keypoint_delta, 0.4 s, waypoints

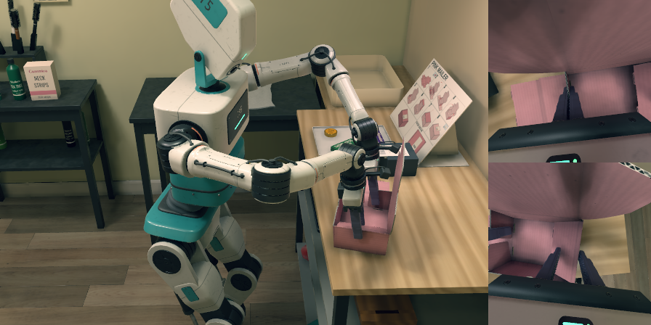R 311 960 1194, 18 98 6, -29 11 -95, 46. L 402 996 1380, 21 98 -6, -29 0 -96, 2. Base. Camera 1031, -1 52 85, 100 3 0

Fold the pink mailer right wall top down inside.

R503530507485508456498494497 L501509500494502505492502497 B500500500
